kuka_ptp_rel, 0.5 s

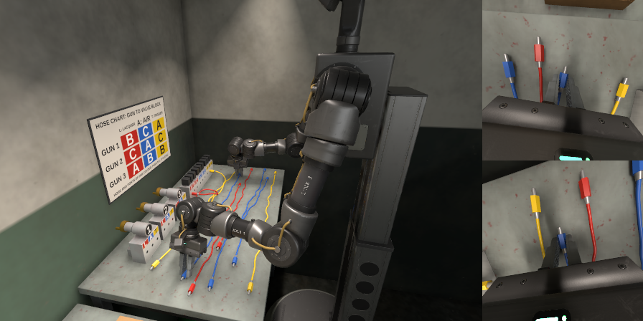R joints 16 16 -17 79 18 -94 81, 510 -383 865, 2 -31 -95, -100 -5 0, 15. L joints 10 16 -17 90 3 -97 94, 471 346 864, 4 31 -95, 99 -12 0, 15. Torso joints 937. Base. Camera 119 874 1512, 27 -88 -39, -96 -28 -2

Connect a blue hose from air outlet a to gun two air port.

R: PTP_REL {A1 -1.23, A2 1.27, A3 0.00, A4 7.23, A5 -2.70, A6 -3.11, A7 -4.61}
R: GRIP(0.4)
L: PTP_REL {A1 -0.67, A2 0.30, A3 0.84, A4 6.01, A5 -2.55, A6 -3.27, A7 -4.85}
L: GRIP(0.3)
